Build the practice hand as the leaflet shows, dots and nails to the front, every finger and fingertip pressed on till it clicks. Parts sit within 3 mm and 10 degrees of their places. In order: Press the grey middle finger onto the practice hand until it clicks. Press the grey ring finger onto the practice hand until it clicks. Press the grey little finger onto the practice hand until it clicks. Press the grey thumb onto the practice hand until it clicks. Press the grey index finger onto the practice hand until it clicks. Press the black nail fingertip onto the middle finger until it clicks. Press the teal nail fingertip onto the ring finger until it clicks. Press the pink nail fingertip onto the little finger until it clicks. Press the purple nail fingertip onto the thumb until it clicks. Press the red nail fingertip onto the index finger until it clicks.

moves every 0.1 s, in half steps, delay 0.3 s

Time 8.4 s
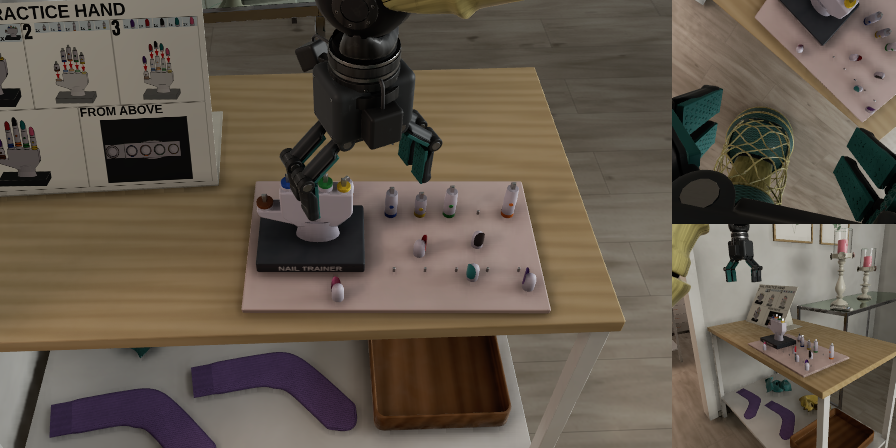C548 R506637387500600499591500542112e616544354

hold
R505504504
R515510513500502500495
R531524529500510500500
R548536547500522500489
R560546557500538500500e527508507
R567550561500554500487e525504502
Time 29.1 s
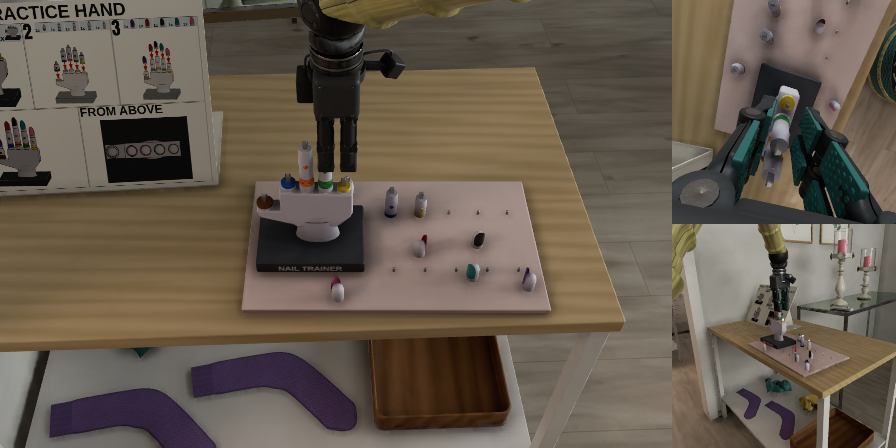C548 R500670435500600502499502400027e570553355

R500484500
R502468501
R515458505
R534464511e533486496
R564494524e548492513
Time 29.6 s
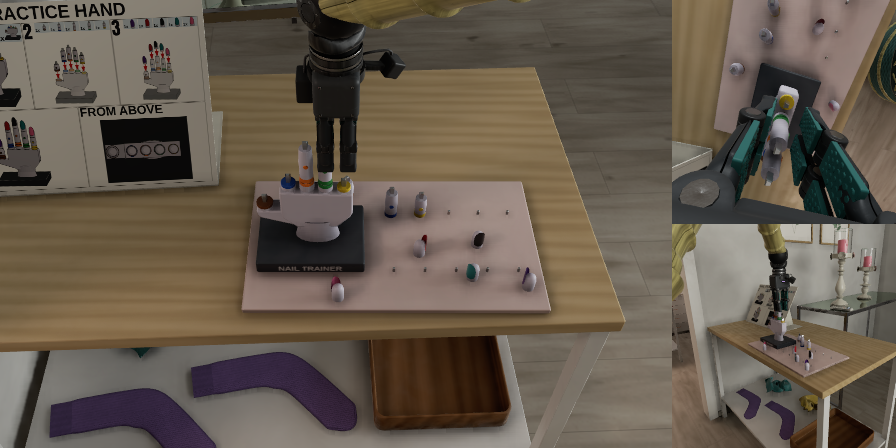C548 R500668435500600502499502400027e570552354

R588530534e554502528
R597558539e552512535
R593574536498500499500e547520542
R586588532
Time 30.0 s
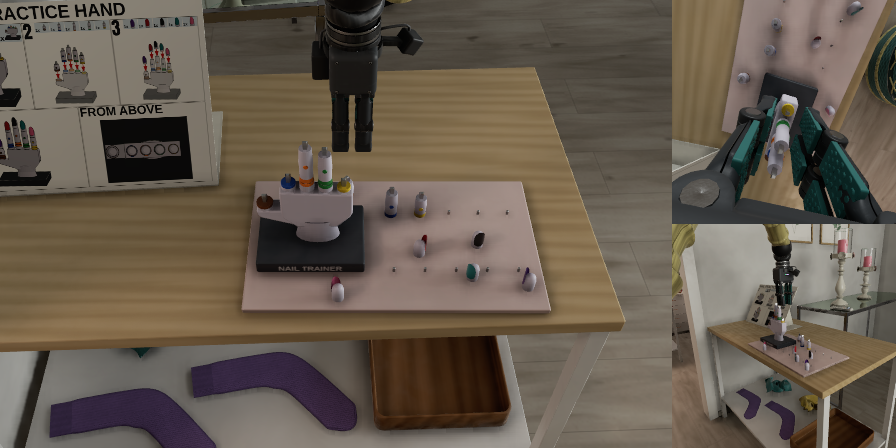C548 R510664439500600502499502400027e580550356

R576594531
R558598523500500500500
R537590516e509540543
R521568507500500500500
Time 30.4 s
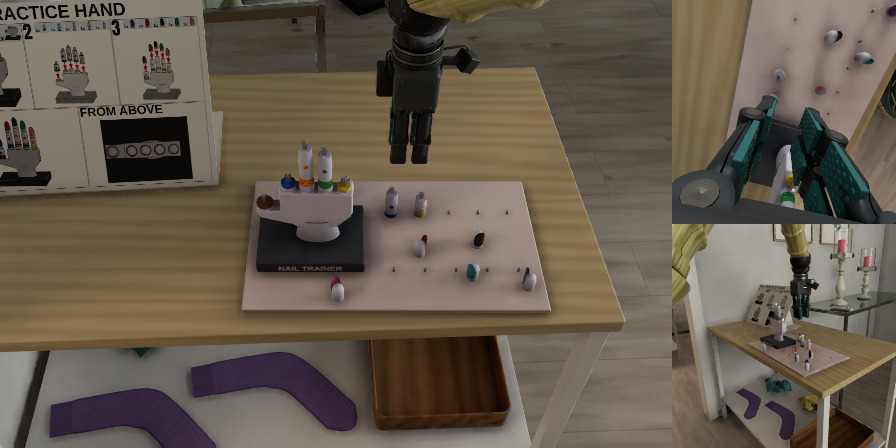C548 R527678446500600501499501400027e587554364

R508540502
R501516498
R499504497
hold
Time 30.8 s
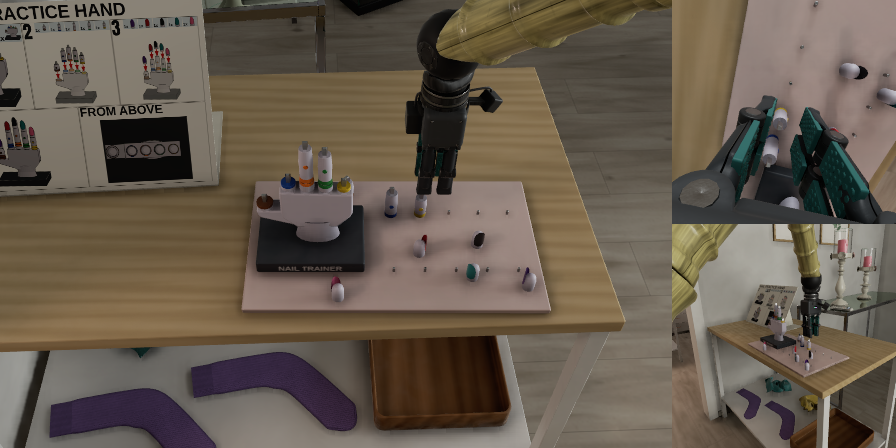C548 R537698450500600500499500400027e589562373

hold
R498504499
R498510499
R499518502
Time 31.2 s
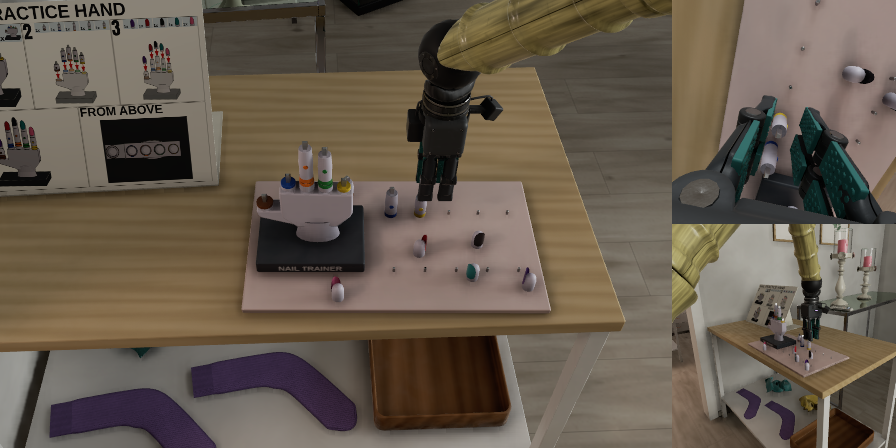C548 R537699450500600500499500400027e589563373

R500522500
R500522500
R500518500
R500516500500502500500
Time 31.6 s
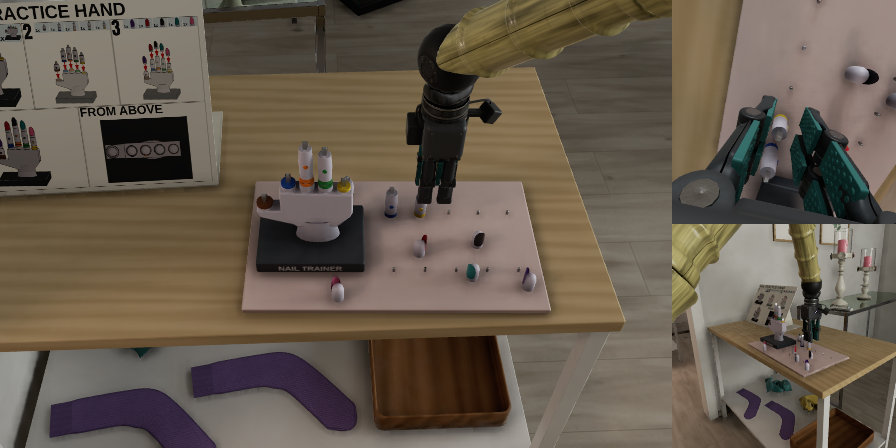C548 R536702450500600500499500400027e587564374

R500512500
R498506499
R500502500
R501500498500500500473
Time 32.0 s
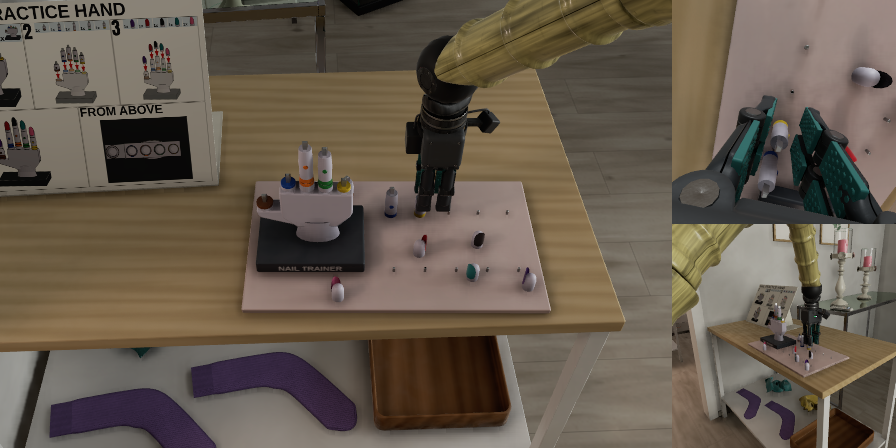C548 R537706450500600500498500400027e586566376

hold
hold
R500500500
hold
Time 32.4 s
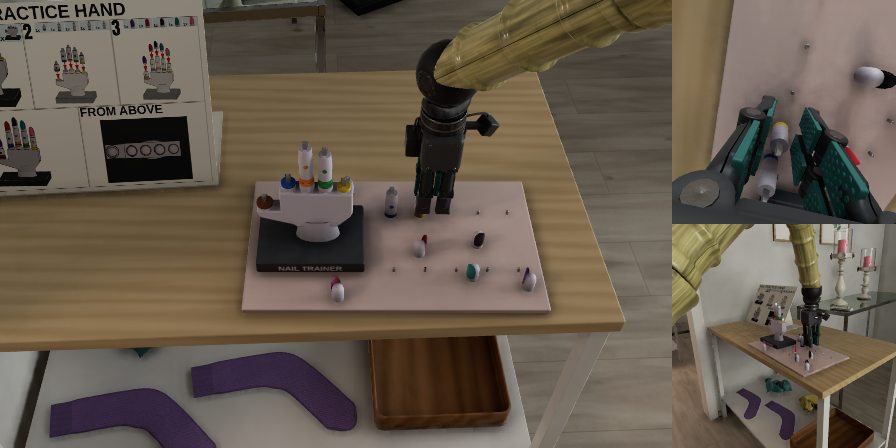C548 R536706450500600500498500400022e586566376

hold
R500484500
R496464499
R484434491e508470475
R469412484e505460464
R453398477e494456454
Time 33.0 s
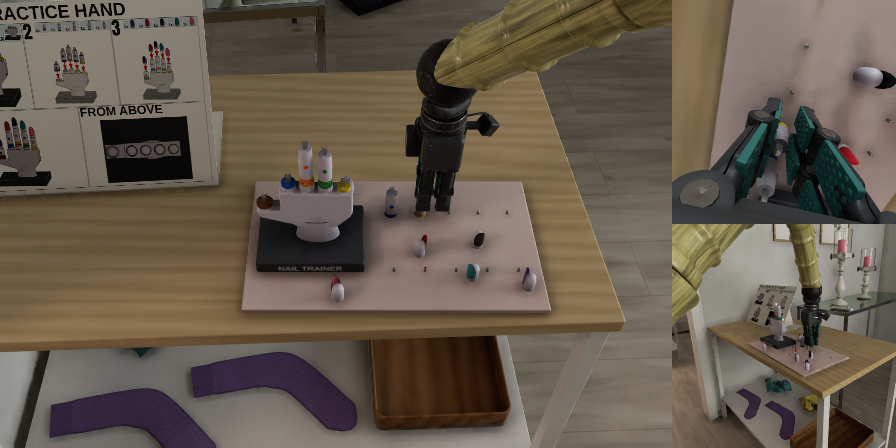C548 R537704450500600500498500400016e587565374

R438396470498500499500e484460451
R429400467e477464453
R426404464e472468455
R427414464e471474459
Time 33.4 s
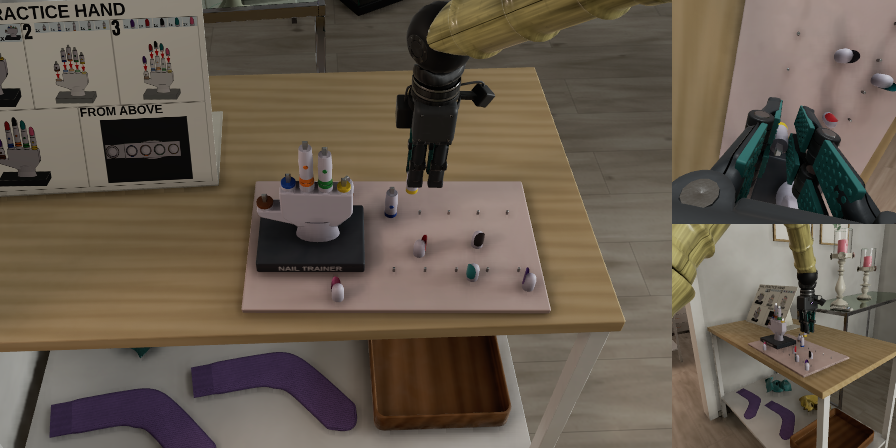C548 R529685446500600500498500400016e586556365

R431426467e472482464
R443450474
R462478482
R480516491
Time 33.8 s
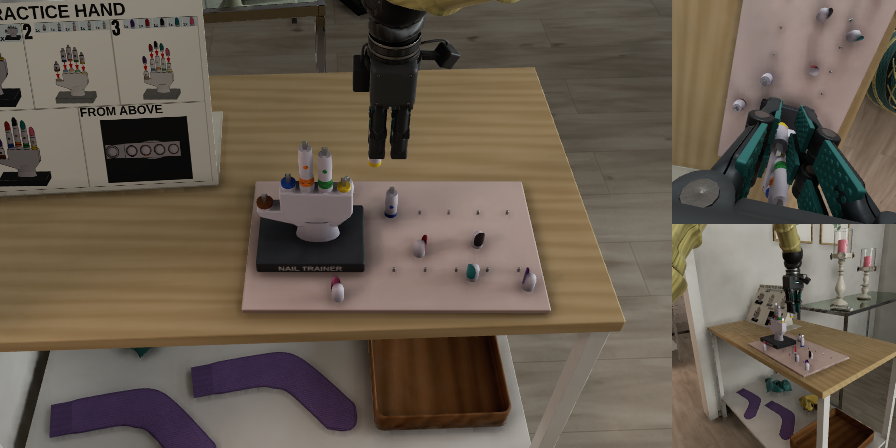C548 R513666439500600500498500400016e580550356

R492544498
R499550502
R502536501
R501518498
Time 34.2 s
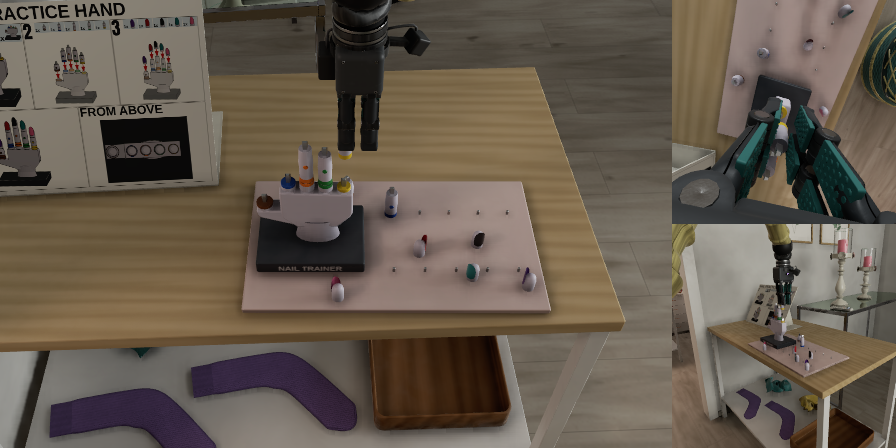C548 R506664435500600500498500400016e576550355

R501506498500500500500
R500500500
hold
hold
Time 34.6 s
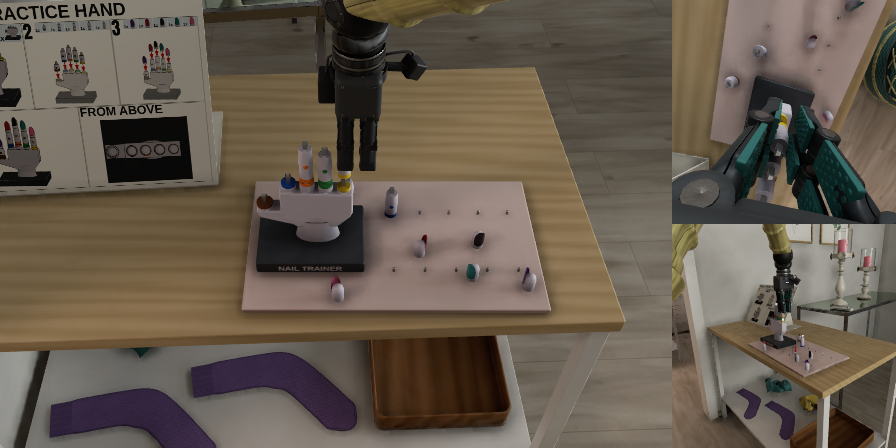C548 R506671435500600500498500400016e574552356

R500502500
R500506500
R500508500e506504508
R500508500e506504508
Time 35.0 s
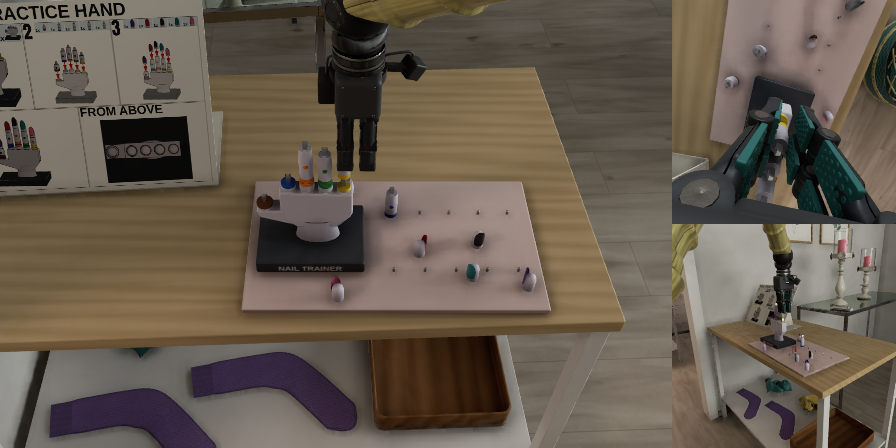C548 R506671435500600499498499400016e574552356

R500508500
R501510498
R499512497
R500516500
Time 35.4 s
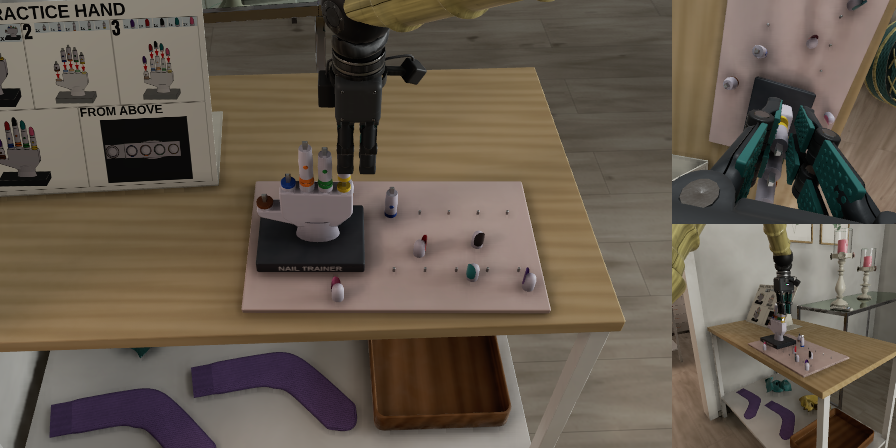C548 R506673436500600499498499400016e575553358

R500518500
R500518500
R500518500
R500522500
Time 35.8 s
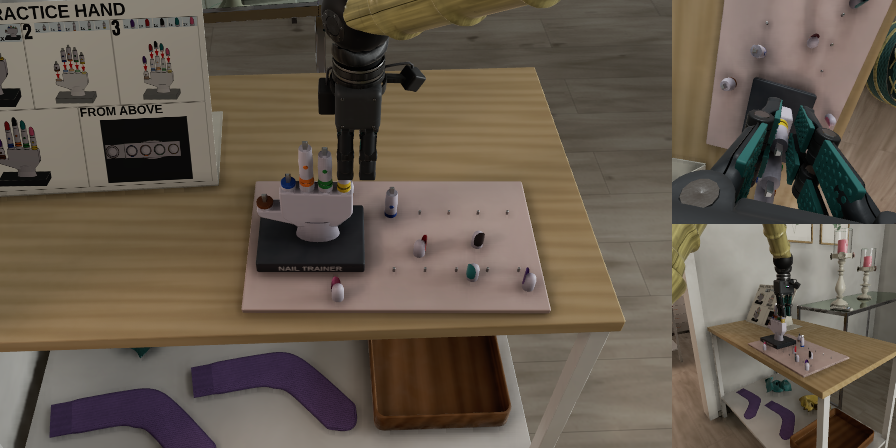C548 R506675435500600499498499400016e574554358

hold
hold
R500514500
R500506500
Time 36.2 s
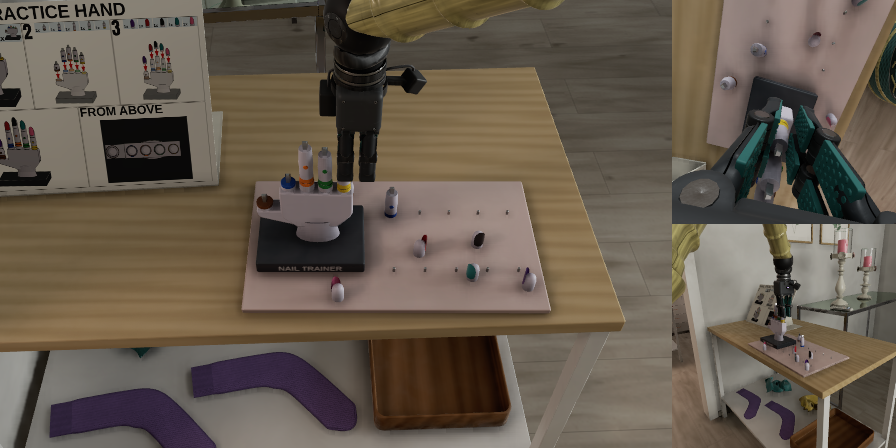C548 R506676435499600500498500400016e574554359

R500500500
R500496500
R500494500
hold
hold
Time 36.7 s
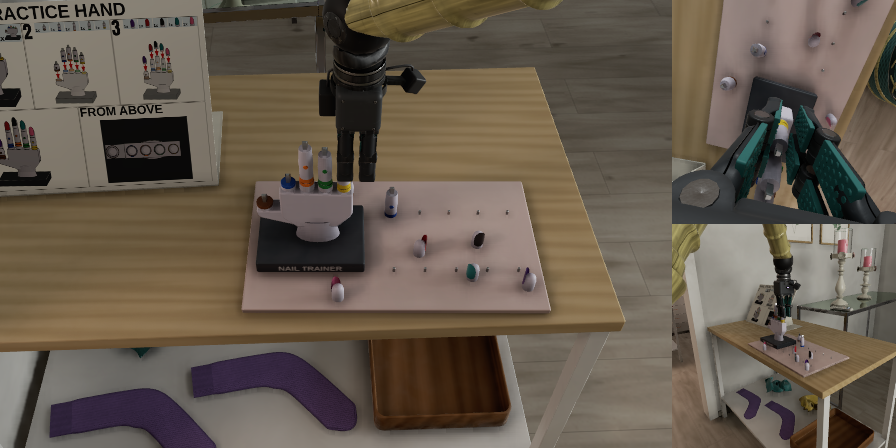C548 R506675435500600499498499400016e574554358

R500494500500500500510
hold
hold
hold
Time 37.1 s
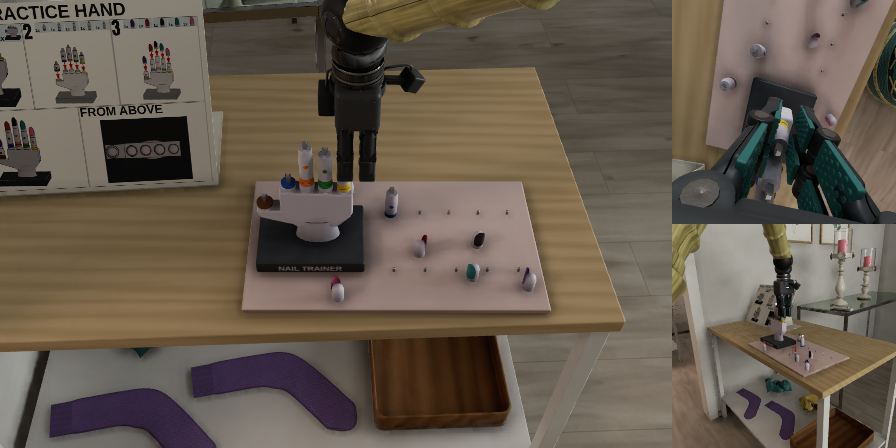C548 R506675435500600499498499400019e574554358

hold
hold
hold
R501486498
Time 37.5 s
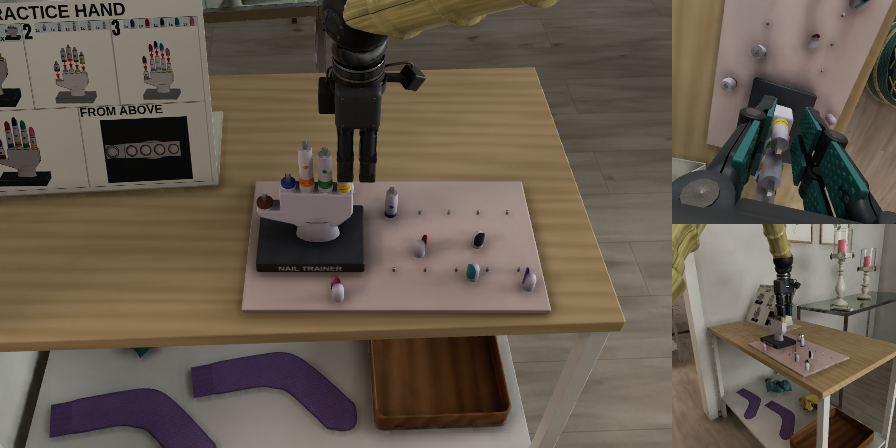C548 R506675435500600499498499400027e574553358

R499470502500498500500
R500452513500494500500e519492500
R501448530500486500503
R501472561500470500500
R500506586500454500500
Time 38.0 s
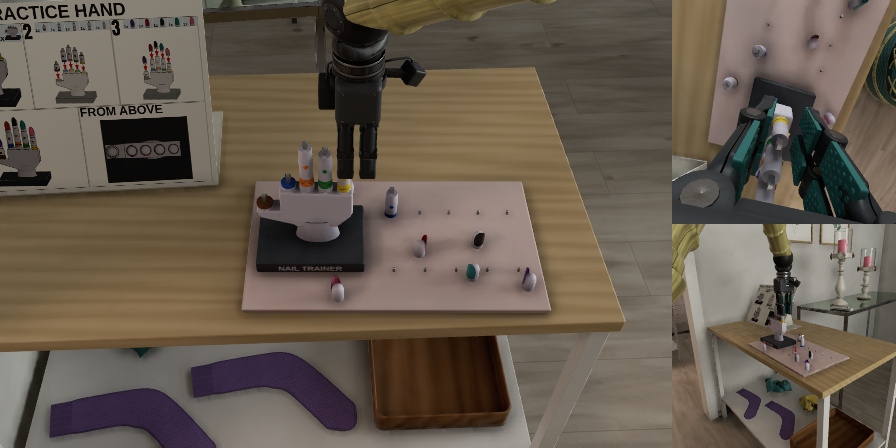C548 R506672436500600499499499400027e574552357

R501546595500444500500
R504574587502442501503e511582583
R501596561502446501500e508580574
R500608540502454501500e501574561
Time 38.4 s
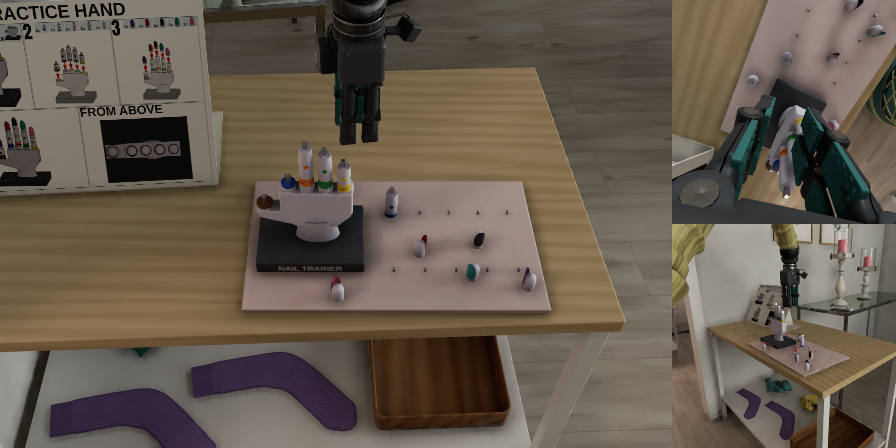C548 R506667450500600499525499403030e579562369

R498608520502472501500e495558542
R500596506e489544528
R499568497e491528516
R499540497e493516508
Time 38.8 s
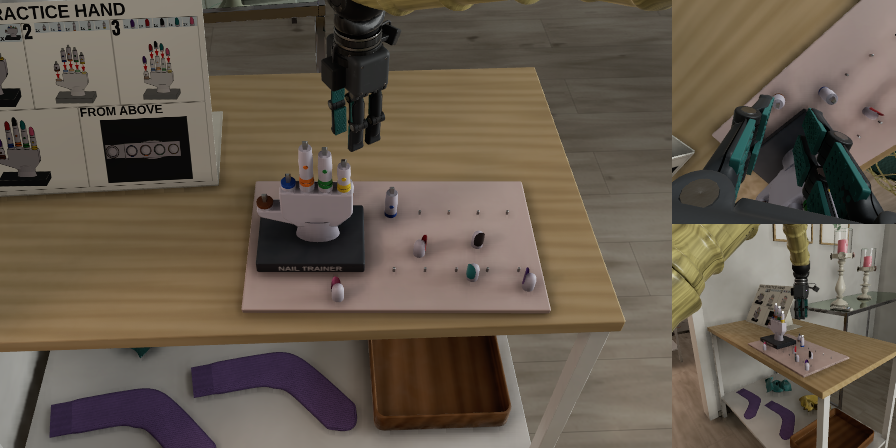C548 R507687462500600499558499418033e579578383

R501518498e497506503
Re499502502
hold
hold
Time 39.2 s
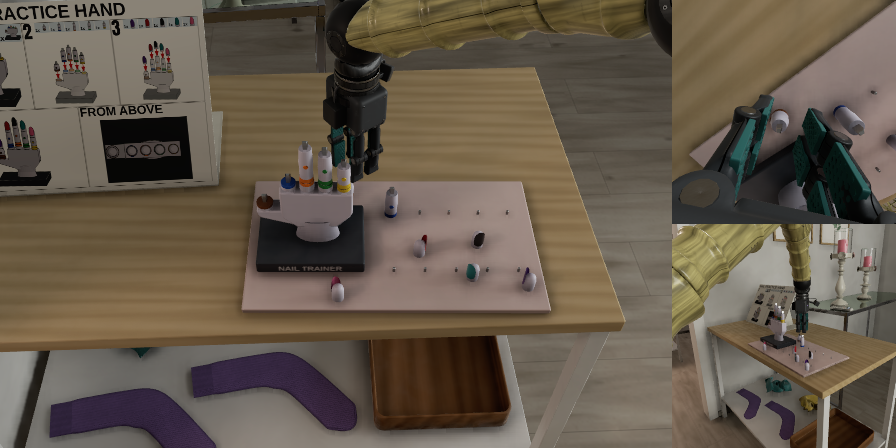C548 R507700462500600500559500419033e577582385

R499500502501496498500
R499502504501492498500
R499504504500492500500
R499506502500494500500
